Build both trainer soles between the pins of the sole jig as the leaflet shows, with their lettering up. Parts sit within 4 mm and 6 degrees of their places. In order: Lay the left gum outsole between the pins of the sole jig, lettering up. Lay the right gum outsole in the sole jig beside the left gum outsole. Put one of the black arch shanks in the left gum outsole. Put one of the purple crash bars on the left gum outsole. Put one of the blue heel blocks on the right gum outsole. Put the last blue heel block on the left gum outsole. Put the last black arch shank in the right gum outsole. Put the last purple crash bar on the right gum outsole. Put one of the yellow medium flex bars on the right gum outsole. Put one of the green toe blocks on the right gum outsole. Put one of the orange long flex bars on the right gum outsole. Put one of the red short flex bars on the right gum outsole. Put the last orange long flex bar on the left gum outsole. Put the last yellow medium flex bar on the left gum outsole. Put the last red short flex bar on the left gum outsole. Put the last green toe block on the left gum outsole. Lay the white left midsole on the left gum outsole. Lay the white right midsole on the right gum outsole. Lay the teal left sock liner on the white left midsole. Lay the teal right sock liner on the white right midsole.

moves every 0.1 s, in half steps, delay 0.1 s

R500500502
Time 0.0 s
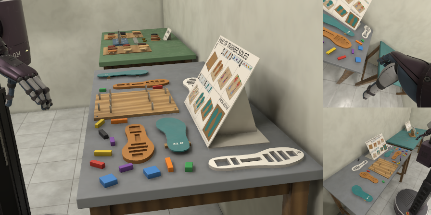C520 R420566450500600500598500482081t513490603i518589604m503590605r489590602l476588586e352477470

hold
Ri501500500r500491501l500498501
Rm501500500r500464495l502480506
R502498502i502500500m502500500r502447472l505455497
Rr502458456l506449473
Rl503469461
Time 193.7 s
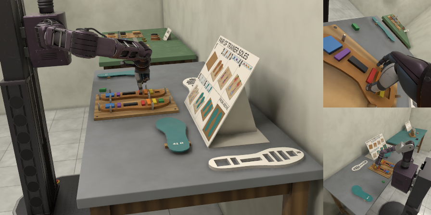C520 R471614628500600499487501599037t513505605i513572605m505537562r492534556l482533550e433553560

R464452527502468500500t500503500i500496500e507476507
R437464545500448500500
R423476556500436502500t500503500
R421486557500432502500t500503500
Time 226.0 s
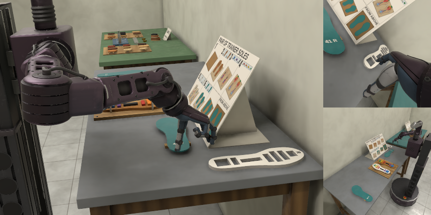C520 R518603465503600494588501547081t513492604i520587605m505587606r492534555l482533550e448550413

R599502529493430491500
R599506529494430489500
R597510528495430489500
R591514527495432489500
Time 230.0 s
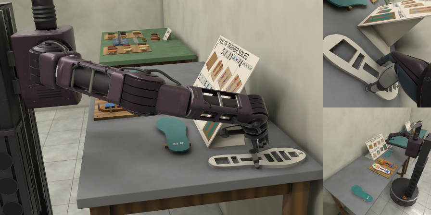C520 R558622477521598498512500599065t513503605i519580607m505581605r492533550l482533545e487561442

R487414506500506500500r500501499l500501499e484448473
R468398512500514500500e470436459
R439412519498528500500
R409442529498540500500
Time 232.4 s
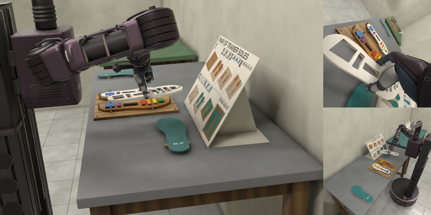C520 R479596556521598502486501599065t513503605i520580607m506581605r491536547l482535543e497532473

R454522625502520500500e499534649
R454524623502520500500e485550643
R461528601502516500500e482572613
R474534569502512500500e486580571
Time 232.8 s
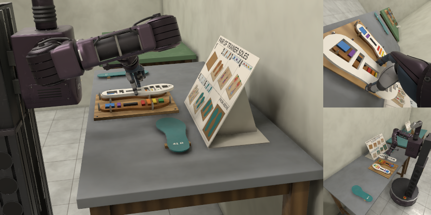C520 R471601582521598499501501600065t513503605i520580607m506581605r491536547l482535543e498540505

R487528534e491560535
R494514513e498530516
hold
hold
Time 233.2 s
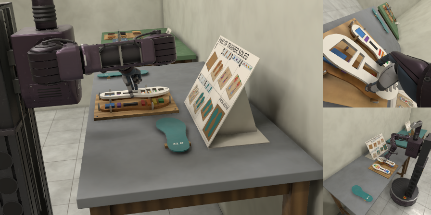C520 R467607591521598499506500600065t513503605i520580607m506581605r491536547l482535543e496552514

hold
hold
hold
R500500500
hold
R500500500
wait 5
R497512495e501526496
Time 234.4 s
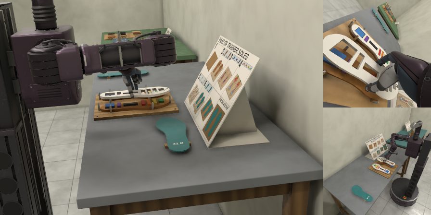C520 R467607591521598499506500600065t513503605i520580607m506581605r491536547l482535543e496552514

R493526491500498498500e501548492
R495528493e499548494
R496524497e496540497
R498520500e496534497
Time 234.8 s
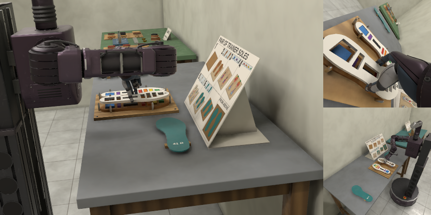C520 R467611590521598499505500600065t513503605i520580607m506581605r491536547l482535543e496559513

R498520500e496530497
R498520500e497530495
R498518500e494530497
Re496518499
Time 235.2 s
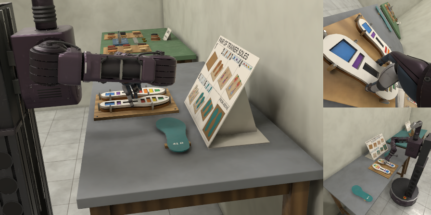C520 R466616590521598499505500600065t513503605i520580607m506581605r491536547l482535543e496566512

hold
R500500500
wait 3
Rt500520499i500496501m499487500
hold
hold
Rt500510500i500498500m500493500
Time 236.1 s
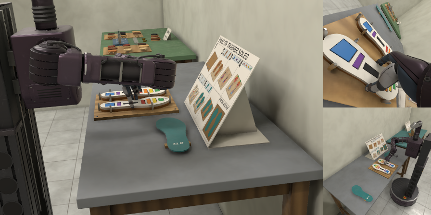C520 R467617590521598499505500600066t513502605i520580607m505581605r491536547l482535543e495569512

Rt500499500i501500500m501500500
Rt500498500i500502500m500502500
Rt500497501m500504500
Rt500492499i500504499m500506500r500500501l500500501
Rt500492499i500505499r500498505l501498502
Ri500505499m500502500r500499504l500498504
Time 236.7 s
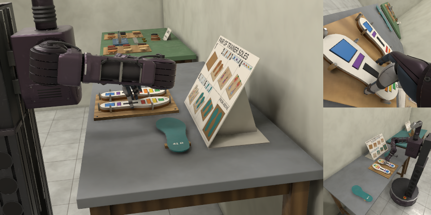C520 R466617590521598499505500600077t513495605i520583606m505586605r491536548l482535543e495569512

Rr500498503l500499503
R498496502r500500504
R498488502t499500500l501500501e498504502
R498478500l501500501e500502498
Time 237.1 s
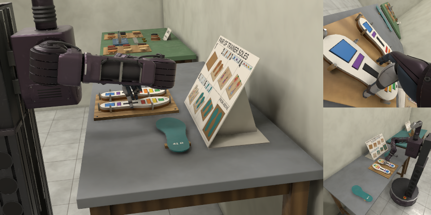C520 R466616590521598499505500600081t513491604i520587605m505587605r491534553l482533547e495569512

R500466500r500500502l500500501
R500456500i500501500l500500501
R498450500l500500501e505460505
R498460502l500500501e506460503
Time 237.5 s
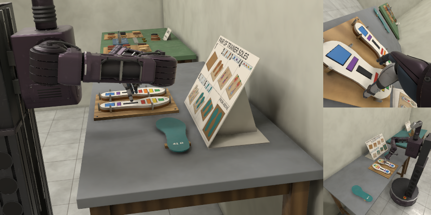C520 R466608590521598499505500600081t512491604i520588605m505587605r491534555l482533548e496566512

R498480502l500500501
hold
Rl501500501
hold
B500502500
B499507500
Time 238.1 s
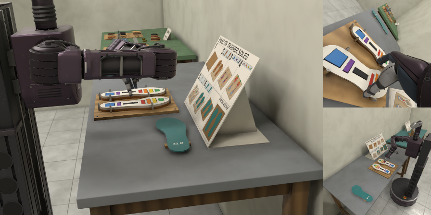C520 R466604590521598499505500600081t512491604i520587605m505587605r491534556l482533550e496561513

B497515500
R497500504498500500500 B496524500
B495533500
B493539500
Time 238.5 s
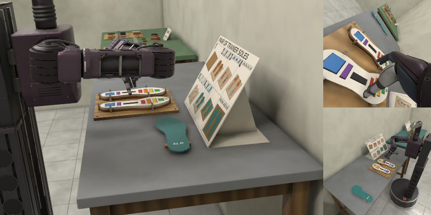C520 R465604595521598499505500600081t512491604i520587605m505587605r491534556l482533550e495561519

B492546500
B491551500
B491557499
B490560499
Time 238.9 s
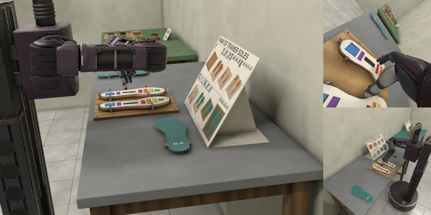C520 R459604615521598499505500600081t512491604i520587605m505587605r491534556l482533550e489561538

B489564500
B488567500
B488569500
B488570500
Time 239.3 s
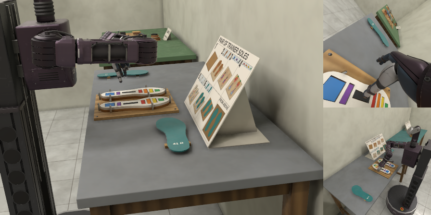C520 R451604641521598499505500600081t512491604i520587605m505587605r491534556l482533550e480561564

B489570500
B489568499
R500500500 B489566499
B489563500
